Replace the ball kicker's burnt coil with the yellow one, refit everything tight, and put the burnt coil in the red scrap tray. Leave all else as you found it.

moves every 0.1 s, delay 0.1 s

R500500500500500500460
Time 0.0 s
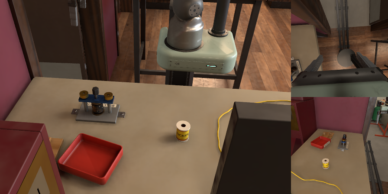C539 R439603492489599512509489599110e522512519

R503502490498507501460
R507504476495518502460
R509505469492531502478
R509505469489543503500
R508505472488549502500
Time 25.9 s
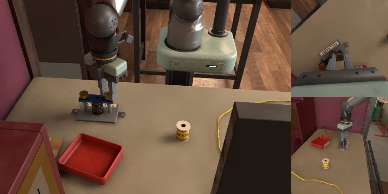C539 R470631414500600500587500452023e508526483

R500500500500442500500
R500500500500442500500
R499500500500441500500
R499501500500441500500
R499500500500442500500
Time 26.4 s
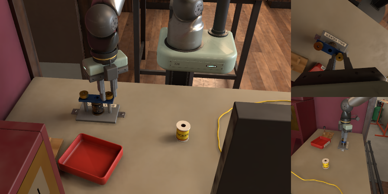C539 R470631414500600500581500558023e501527486

R500500500500442500500
R500500500500442500500e483505508
R499500500500442500500
R499500500500441500500
R499500500500445500500
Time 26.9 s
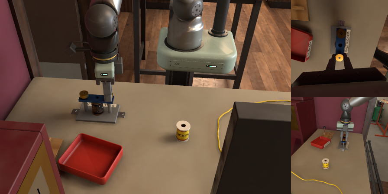C539 R470630414500600500483500599023e493529491

R499500500500461500500
R499500500500478500510
R499500500500491500509
hold
R501501499
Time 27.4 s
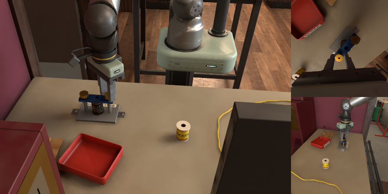C539 R470630414500600500436500577032e488531493

hold
hold
hold
R500500500500525500500
R500500500500550500500
R501499500500557500500
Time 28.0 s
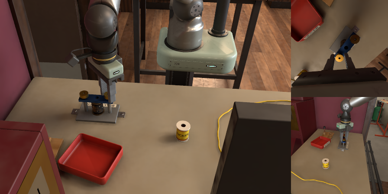C539 R470631414500600500449500586032e490531492

R500500501500558500500
R500500500500559501500
R500500500500558500500
R500500500500558500500
R500500500500559500500
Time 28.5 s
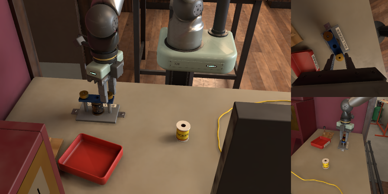C539 R470631414500600500555500584032e498528488

R500500500500558500500e510498494
R500500500500558500500
R500500500500558500500
R501500500500558500500
R500500501500559500500
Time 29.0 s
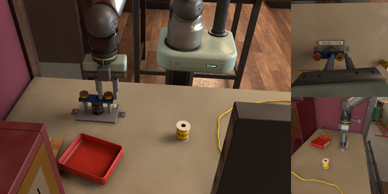C539 R470631414500600500597500476032e507526483

R500500500500559499500
R500500500500558499500
R500500500500558500500
R500500500501558500500
R500500500500558500500
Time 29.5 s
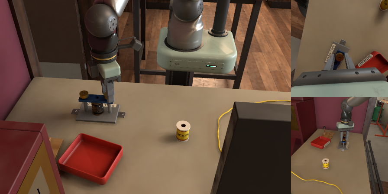C539 R470631414500600500531500405032e512526480

R499500500500558500500
R500500500500559500500e509501494
R500501500500559500500
R500500500500558500500
R500500500500558500500
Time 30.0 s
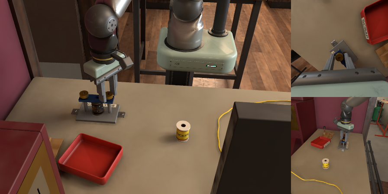C539 R470631414500600500427500432032e518527476

R500500500500555500500
R500500500500539500500
R500500500500522500468
R500500500500509500500
hold
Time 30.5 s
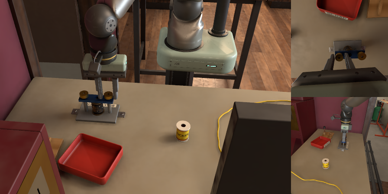C539 R470631414500600500400500508032e523528473

hold
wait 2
R500500500500475500500
R500500500500450501500
R499500500500442500500
R499500500500442500500
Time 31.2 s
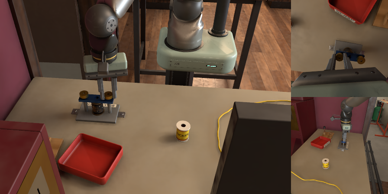C539 R470631414500600500404500472023e521527474

R499500500500442500500
R500500500500441500500
R500500500500441500500e486498509
R500500500500442500500
R499500500500442500500
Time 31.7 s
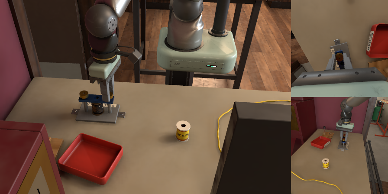C539 R470631414500600500494500400023e513526479

R499500500500441500500
R500500500500441500500
R500500500500442500500
R500500500500442500500
R499500500500441500500
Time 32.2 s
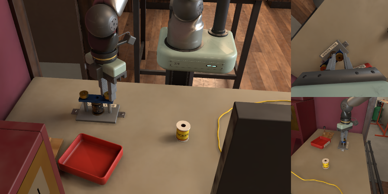C539 R470630414500600500581500442023e508526482

R499500500500441500500
R500500500500442500500
R500500500500442500500e485503509
R500500500500441500500
R500500500500441500500
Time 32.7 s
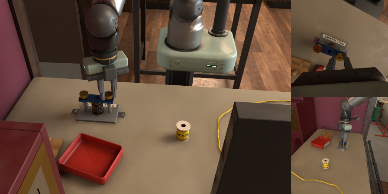C539 R470630414500600500587500548023e501527487

R500500500500442500500
R500500500500442500500
R500500500500441500500
R500500500500441500500
R499500500500445500500
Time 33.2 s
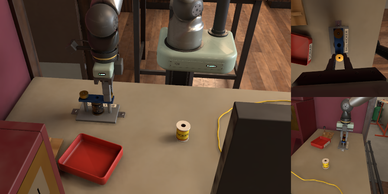C539 R470630414500600500494500600023e494529491

R499500500500461500500
R500500500500479500510
R500500500500491500509
hold
hold
